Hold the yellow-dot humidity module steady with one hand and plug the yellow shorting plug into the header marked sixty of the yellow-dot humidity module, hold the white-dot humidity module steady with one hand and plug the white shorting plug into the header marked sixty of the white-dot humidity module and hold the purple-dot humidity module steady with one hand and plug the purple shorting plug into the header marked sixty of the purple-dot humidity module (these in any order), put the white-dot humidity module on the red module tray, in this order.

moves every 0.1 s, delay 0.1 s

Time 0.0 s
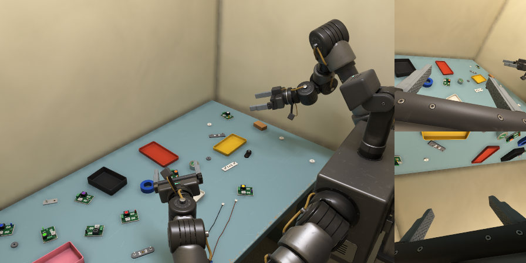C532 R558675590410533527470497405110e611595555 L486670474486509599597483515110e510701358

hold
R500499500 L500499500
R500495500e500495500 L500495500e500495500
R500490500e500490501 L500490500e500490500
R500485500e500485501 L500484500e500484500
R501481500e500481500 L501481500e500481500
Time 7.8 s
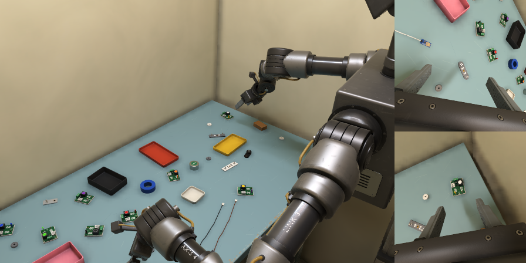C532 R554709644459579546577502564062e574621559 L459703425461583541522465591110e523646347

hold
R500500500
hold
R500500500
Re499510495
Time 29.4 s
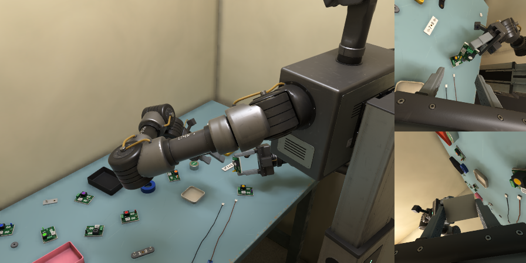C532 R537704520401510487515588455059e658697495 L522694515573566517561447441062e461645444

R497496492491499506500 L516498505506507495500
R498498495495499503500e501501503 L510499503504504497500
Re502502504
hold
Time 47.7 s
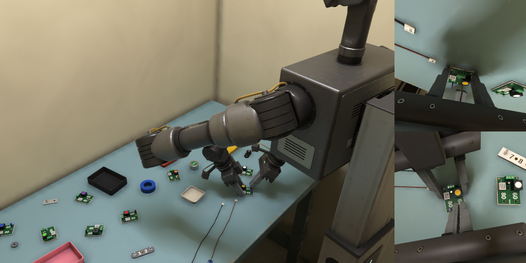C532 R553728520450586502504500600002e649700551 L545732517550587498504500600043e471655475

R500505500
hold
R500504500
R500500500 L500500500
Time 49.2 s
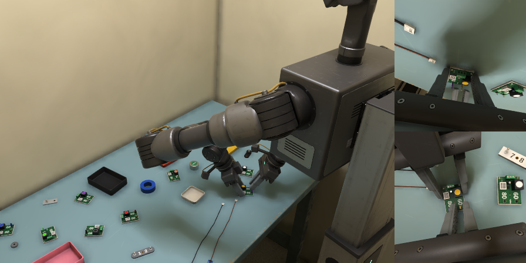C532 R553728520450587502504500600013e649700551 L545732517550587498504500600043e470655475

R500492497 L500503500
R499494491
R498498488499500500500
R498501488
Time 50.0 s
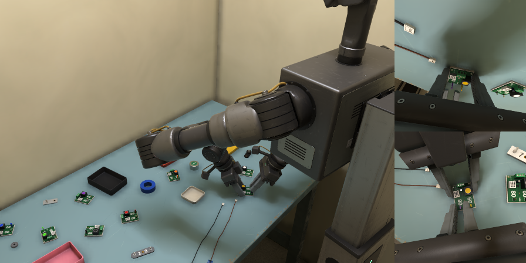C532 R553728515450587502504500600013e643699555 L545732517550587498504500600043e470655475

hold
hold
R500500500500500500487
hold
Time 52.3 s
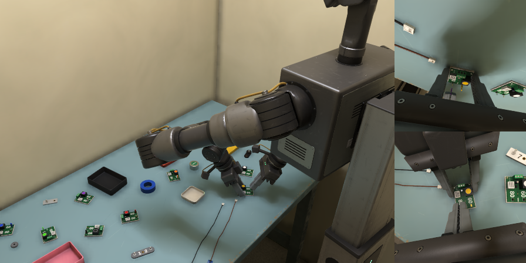C532 R553725514450587502504500600002e644700553 L545732517550586498504500600043e470655475

R500494500 L500501500
R500493500 L500500500
R500492501 L500499500
R501492501 L500496499
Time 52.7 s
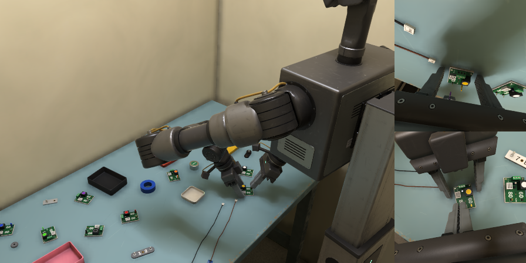C532 R553722515450587502504501600002e644700551 L545732517549587498504500600061e471655476

R503492500 L498489499
R505492500 L496483500
R506492500 L488480500502500502500
R506493500 L479480499504500504500
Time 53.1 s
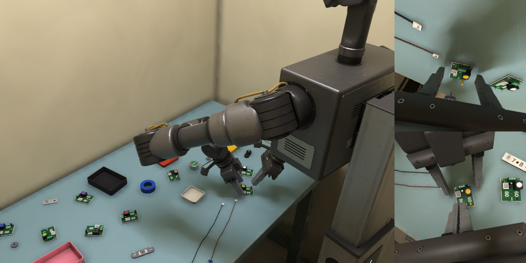C532 R555719515450587502504501600002e644700550 L542725517548587499504499600061e468651475

R504495499 L466485497508500508500
R502497499 L455492496511499511500
R500498499 L447496496513499513500
R500498500 L445498496513500513500
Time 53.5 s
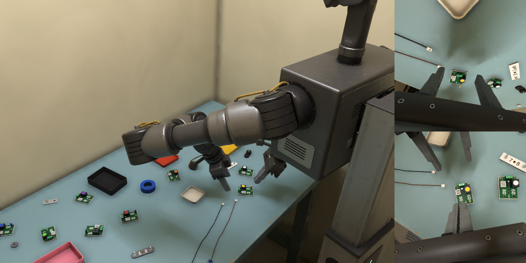C532 R556717514450587502504500600002e645700550 L525721516535593512504486599061e461644462

R500498500 L444498495513500514500
R500498500 L444498495513499514500
R500498500 L444498495513499514500e495486453
R500498500 L445498495513500514500e497486452
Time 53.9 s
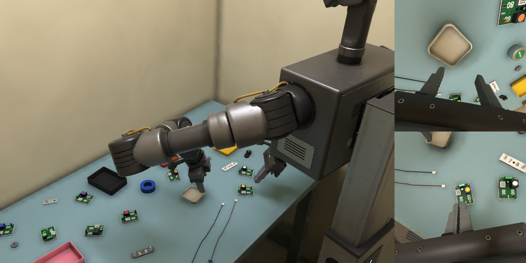C532 R556716514450587502504501600002e644701550 L502720513516594529508469595061e458638443

R500498500 L444498496513500515500
R500498500 L444498496513499515500
R500498500 L444498495511499514500
R500498500 L444498495508499513500
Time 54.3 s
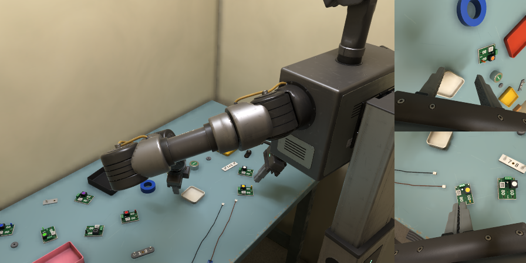C532 R556716514450587502504501600002e644701549 L479719511497589545516456588061e459634425

R500498500 L444498496503500512500
R500498501 L444498497497500510500
R500498501 L445497497493500509500
L445498497492500509500
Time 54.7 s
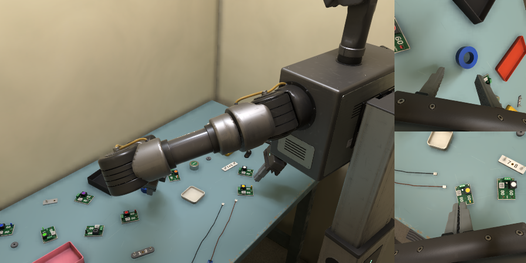C532 R556715514450587502504500600002e644701549 L455718509484589543523461589061e459630422

R500498500 L445498496491500508500
R500498499 L444498495490500508500e494493519
R500498499 L444497496490500508500
R500498500 L445498496490500508500
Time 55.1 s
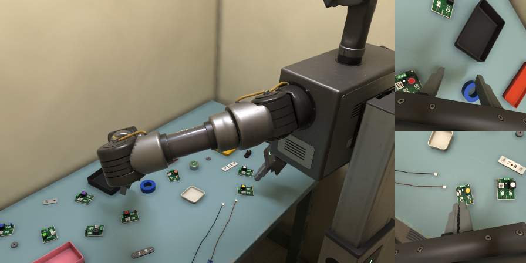C532 R556714514450587502504500600002e643701548 L432717506474591531527476593061e457628429

R500498501 L445498496490500508500
R500498500 L445498495490500508500
R500498500 L448500496491500508500
R500498500 L452504497491500507500
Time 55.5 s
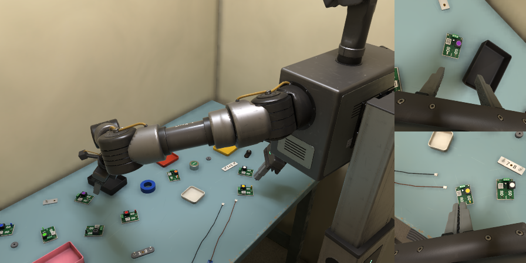C532 R556713514450587502504500600002e643701548 L409717504464592519529492595061e456628439

L463512499493500506500
L474518501496500504500
L486519501
L493514501
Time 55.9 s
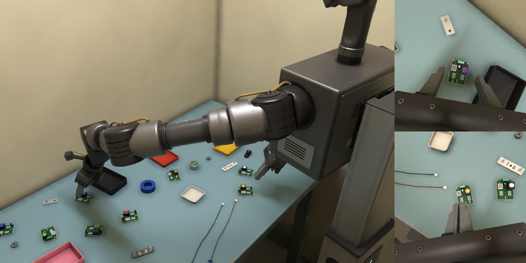C532 R556713514450587502504501600002e643701548 L397723504460591512529500596061e456632449

L498508500
hold
hold
hold
L500505501
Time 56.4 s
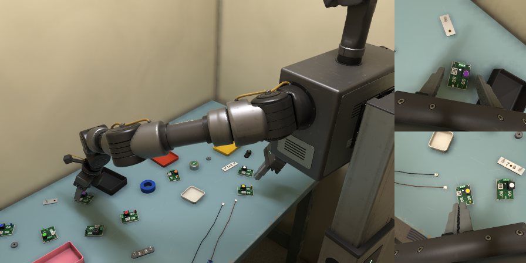C532 R556713514450587502504501600002e643701548 L397725504459591513529500596061e457633450

L499509502
L500513502
L500514500
L500513500
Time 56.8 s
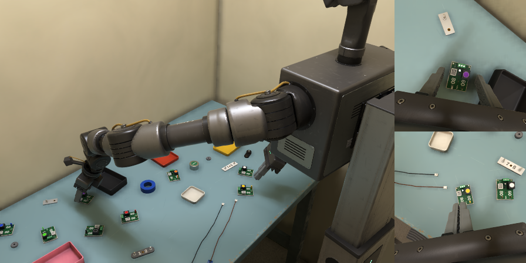C532 R556713514450587502504501600002e643701548 L397729504460591512529500596061e458636452

L500509500
hold
hold
hold
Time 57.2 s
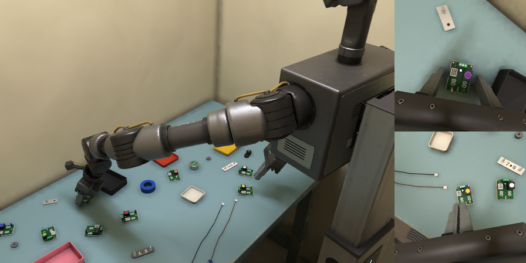C532 R556713514450587502504501600002e643701548 L397732504459591513529500596061e458638453

L500500500500501500460
L500500500500501500460
L500500500500500500460
L500500500500500500460
L500500500500500500490
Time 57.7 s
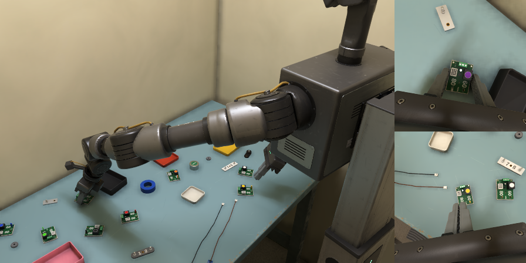C532 R556713514450587502504500600002e643701548 L397732504459591513530500596044e458638453

L500500500500500500490
L500500500500500500490
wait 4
L500497500
L500492500
L500484500
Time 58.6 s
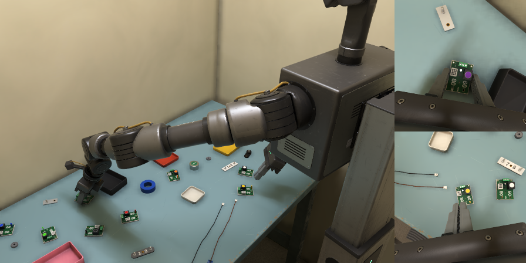C532 R556713514450587502504501600002e643701548 L397730504459590513530500595044e458637453

L501479500
L507478502500499500500
L517480504
L531487507500499500500
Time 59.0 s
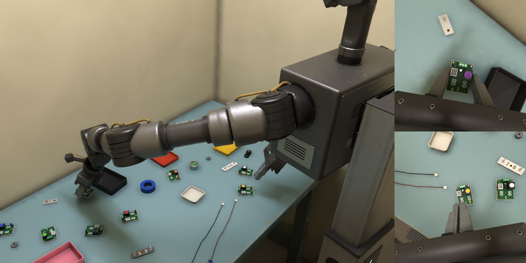C532 R556713514450587502504501600002e643701548 L400722505459590513529500596044e456632448

L543492510500498500500e498493494
L551496512e499496499
L555497513499498499500e500500502
L556499512499497499500
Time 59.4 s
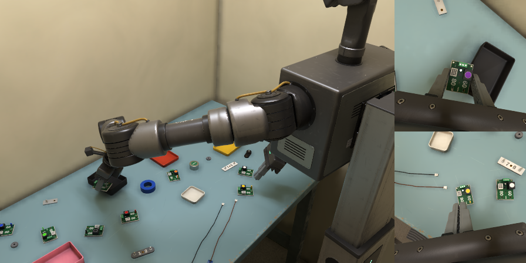C532 R556713514450587502504500600002e643701548 L419719510459590511527500596044e456630446

L556499513500497499500
L556500513500498499500
L556499513499498500500
L557499514499497500500e504499539
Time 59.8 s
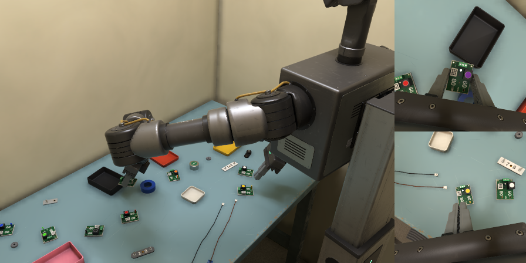C532 R556713514450587502504500600002e643701548 L442719515459590510523500597044e457634453

L557499514e504488548
L556498514500497499500e508483555
L557498513499497499500e513484561
L557498512499497500500e520483567
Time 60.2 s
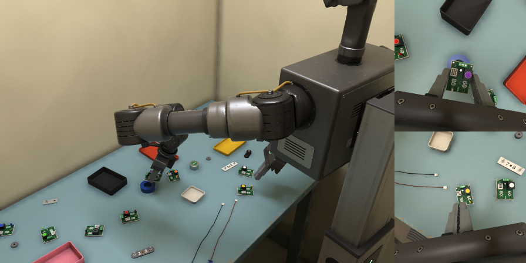C532 R556713514450587502504500600002e643701548 L465718521459591509520499598043e459628474

L556498512499497500500e528480571
L556498513499497500500e535478572
L557498513499497500500e544479572
L557498513e552478569
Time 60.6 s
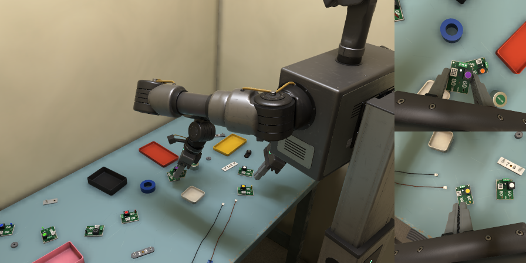C532 R556713514450587502504500600002e643701548 L489717527458591507516499599043e473620503

L556498512499497500500e559477564
L554500512e563478557
L549503511499498500500e563484546
L536510508500498500500e546498529
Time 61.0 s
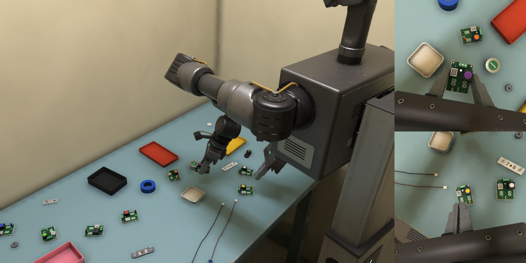C532 R556713514450587502504500600002e643701548 L510717532458590505513500599043e497612527

L522517504e527512514
L510519502
L503516500
R500500500 L500509500
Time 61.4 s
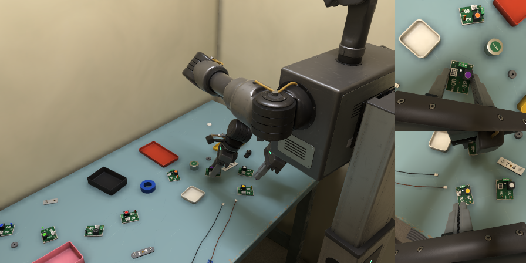C532 R556713514450587502504500600002e643701548 L516724533458590505512500599043e505617531

hold
hold
hold
L500505500
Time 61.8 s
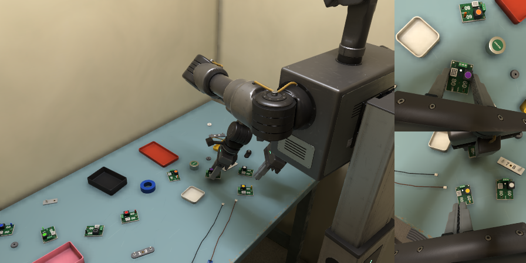C532 R556713514450587502504501600002e643701548 L516725534458590505512500599043e505618531

L500510500
L500514500
L500514500
L500511500
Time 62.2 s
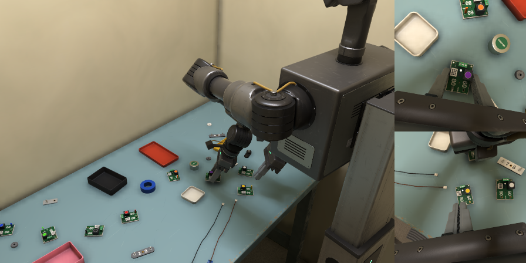C532 R556713514450587502504501600002e643701548 L516730534458590505512500599043e505623530

L500506500
L500502500
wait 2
L500500500500500500510
hold
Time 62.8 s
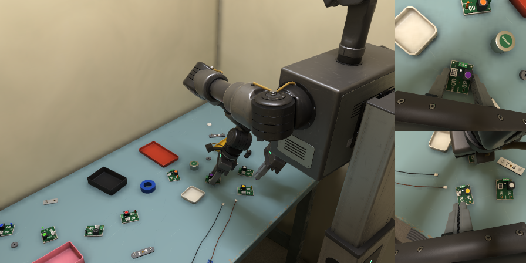C532 R556713514450587502504501600002e643701548 L516732534458590505512500599043e505624530

hold
hold
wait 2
L500499500
L500498500
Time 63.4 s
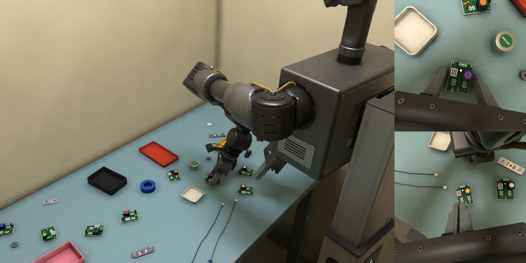C532 R556713514450587502504501600002e643701548 L516732534458590505512500599053e505624530

L500494500
L500488500
L500482500
L500478500500500499500
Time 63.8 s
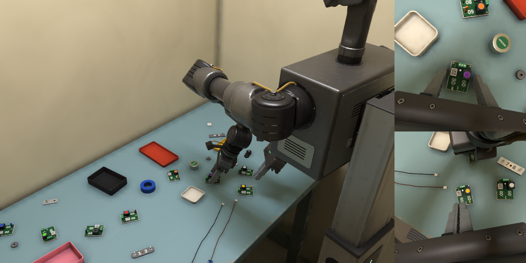C532 R556713514450587502504501600002e643701548 L516727534458590505512500599053e504620530

R497500502 L499478500501500497504
R492500506 L499481500502501494500
R486500510500501501500 L497487500504502491500
R481500514501502501500 L497493500506502487500
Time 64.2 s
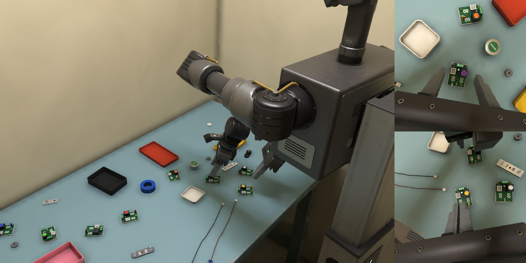C532 R553713516450586502504501600002e643701545 L516719534465593509513496599057e497612526

R477500517501502501500 L496496500507502483500e445500456
R475501517500502501500 L496497501508502482500e440507446
R477501516500502501500 L495498500506502482504
R480500515 L496498499502502483500
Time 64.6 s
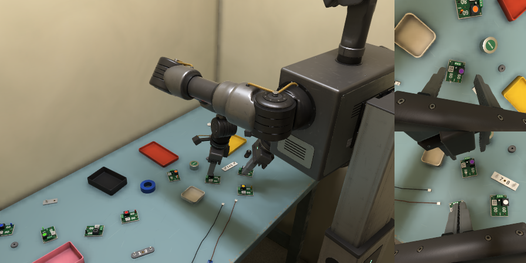C532 R543713523449586503507501600002e638701541 L514718534488597519513483598061e475613507

R482499515500502500500 L497498501498501483500
R485500513 L498498502495501482500
R485500512 L498498502493502482500
R485500511501501500500 L497498500491502482500
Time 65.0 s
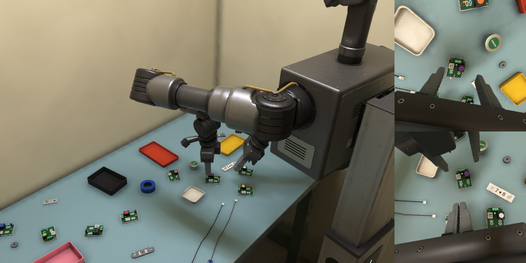C532 R536713528449586504509501600002e633701536 L513717534513598513511485598061e465614492

R485500511 L497498500491502482500
R486500512500502500500 L498498500491502482500
R486502510 L499500501491502484500
R486504510500501499500 L499502500492501485500
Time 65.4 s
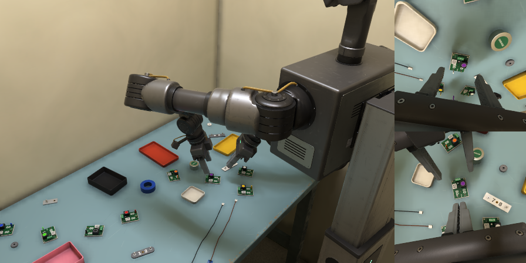C532 R530714533450586505511501599002e627700535 L512716534537593500511495599061e463615489

R487508509 L501508500494501487500
R488516506500501500500 L503516499496501491500
R491519503 L506519499497501495500
R495517502 L506517499
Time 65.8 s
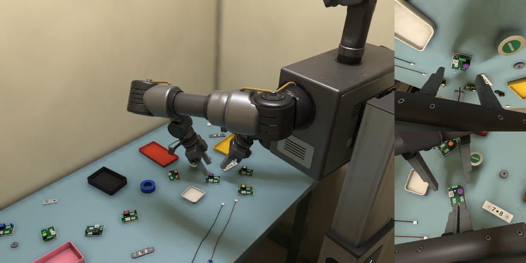C532 R525719535450587506512500599002e625699534 L513722534550587494513500599061e465622491

R497511501 L504511500
R499505500
hold
hold
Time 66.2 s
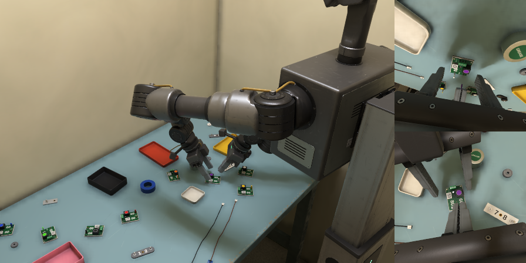C532 R524722536450586506512500599002e625700534 L514725534550586493513500599061e466624491

R499503501 L500504500500499500500e501500502
R497505501 L501508500
R497507501501499500500 L501512500
R498506500 L500514500
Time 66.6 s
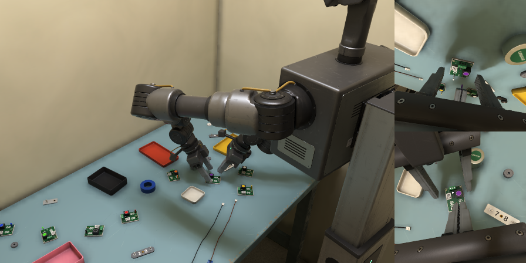C532 R523724536450587506511500599002e625699534 L514727534550586494512500599061e467625492

R499505500500500500500 L500513500
R500504500 L501509500
hold
L500501500
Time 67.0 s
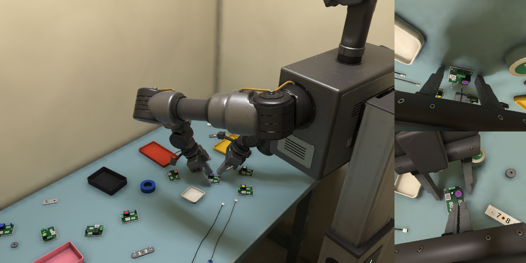C532 R523726536450587506511500599002e625699533 L514731534550586494512500599061e468628493

hold
L500500500500499500460
L500500500500499500460
L500500500500500500460
hold
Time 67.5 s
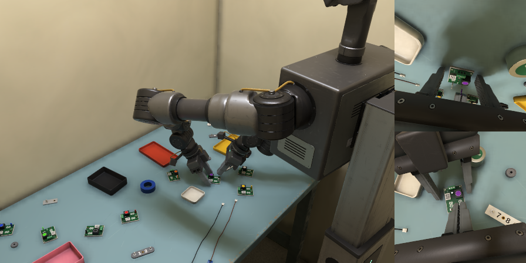C532 R523726536450587506511500599002e625699534 L514731534550586494511500599046e468628493

L501500500500500500460
L500500500500500500490
L500500500500500500490
L500500500500500501490
hold
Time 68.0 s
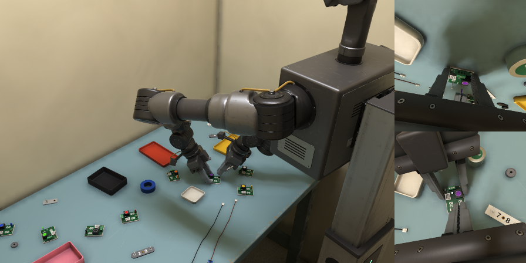C532 R523726536450587506511500599002e625699534 L514731534550586494511500599043e468628493

hold
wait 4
R501501500
R501502500
R500503500
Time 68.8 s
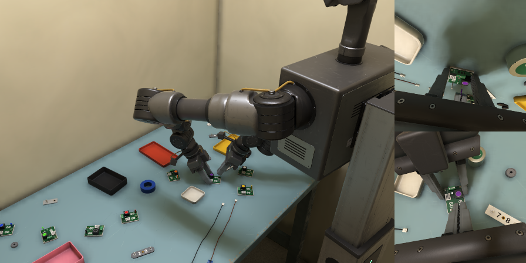C532 R523726536450587506511500599002e625700534 L514731534549587494511500599043e468628493

R500503500
R500503500
R500504500
R500504500
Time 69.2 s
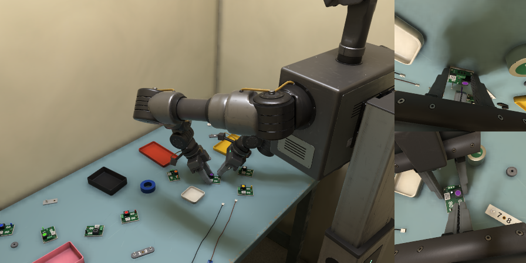C532 R523727536450586506511500599002e626700533 L514731534549587494511501599043e468628493

R500504500
R500505500
R500505500
R500505500
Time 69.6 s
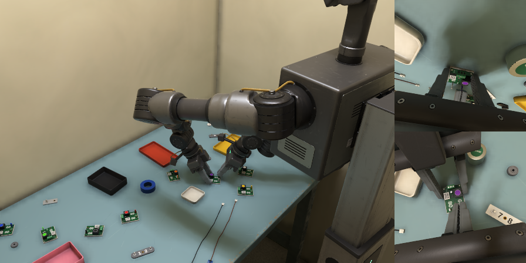C532 R523728536450586506511500599002e626700533 L514731534549587494511501599043e468628493

R500504500
hold
hold
R500500500500500500500
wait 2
